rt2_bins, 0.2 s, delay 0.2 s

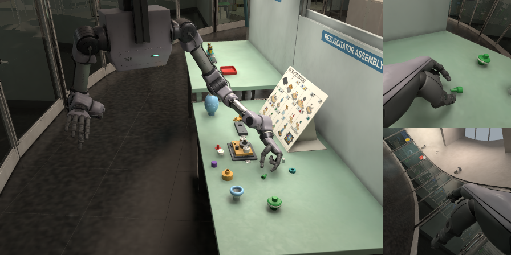R 450 -343 342, 69 -31 -65, 71 12 69, 96, tips 15 -12 123, 26 105 124, 5 106 125, -16 106 122, -40 102 103. L 492 430 39, 33 -60 -73, -81 -58 11, 20, tips 15 -22 124, 23 -71 125, 5 -44 74, -11 -40 66, -27 -38 60. Base. Camera 1560 -398 916, -82 35 -45, 40 92 -2

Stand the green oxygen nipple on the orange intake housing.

0 128 128 128 128 128 128 0 128 128 128 128 128 128 128 128 128 128 128 128 128 128 128 128 128 128 128 128 128 201 128 128 128 128 128 128 128 128 128 128 128 128 128 128 128 128 128 128
